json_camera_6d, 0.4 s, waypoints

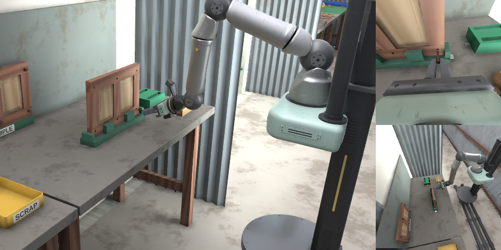R -167 -55 1735, -83 18 52, 45 -33 83, 10. Base. Camera 690, 6 -92 -39
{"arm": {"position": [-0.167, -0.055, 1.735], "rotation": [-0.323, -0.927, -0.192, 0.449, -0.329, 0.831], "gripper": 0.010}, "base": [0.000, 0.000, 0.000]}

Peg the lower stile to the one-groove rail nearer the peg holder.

{"arm": {"position": [-0.174, -0.057, 1.739], "rotation": [-0.323, -0.927, -0.190, 0.449, -0.327, 0.831], "gripper": 0.000}, "base": [0.000, 0.000, 0.000]}
